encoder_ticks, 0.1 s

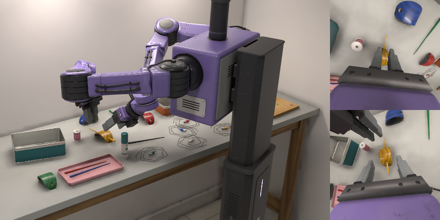R joints 98 -18 62 100 20 102 113, 388 143 72, 72 1 -69, -18 -96 -20, 63. L joints 89 48 77 105 68 79 23, 493 143 74, 3 -20 -98, -18 -97 19, 20. Torso joints 730. Base. Camera -653 1452 896, 48 -77 -41, -84 -54 3
3159,1840,2756,3187,2271,3214,3330,63,3060,2594,2927,3240,2827,2944,2314,20,730,0,0,2048

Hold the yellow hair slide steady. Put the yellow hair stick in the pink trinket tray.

3146,1844,2749,3172,2266,3200,3327,63,3043,2589,2931,3233,2817,2937,2317,20,728,0,0,2048
